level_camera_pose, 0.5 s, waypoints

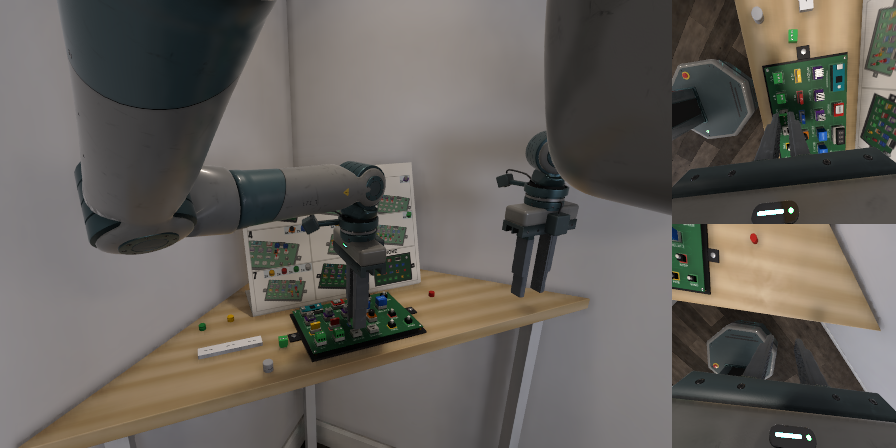R 370 352 645, 0 100 0, 93 0 36, 40. L 37 398 610, 0 100 0, -36 0 93, 14. Base. Camera 449, 0 32 95, 100 0 0
R593588411500600500593500536040 L509599403500600500464500593014 B500500500

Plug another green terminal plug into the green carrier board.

L508603402500600500464500593000
